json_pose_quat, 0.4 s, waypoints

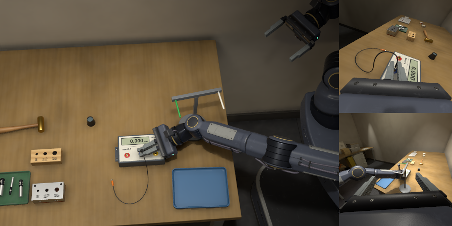R 280 -270 1192, 89 40 -22, 41 -91 1, 110. L 775 -134 868, 91 7 -42, 13 -99 11, 8. Camera 831 564 2423, -10 -47 -88, -98 20 1
{"right": {"position": [0.280, -0.270, 1.192], "rotation": [0.126, -0.763, -0.168, -0.611], "gripper": 0.110}, "left": {"position": [0.775, -0.134, 0.868], "rotation": [0.013, 0.838, 0.085, 0.539], "gripper": 0.008}}

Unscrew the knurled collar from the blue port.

{"right": {"position": [0.280, -0.271, 1.191], "rotation": [0.125, -0.763, -0.169, -0.612]}, "left": {"position": [0.775, -0.136, 0.867], "rotation": [0.018, 0.839, 0.086, 0.537], "gripper": 0.023}}
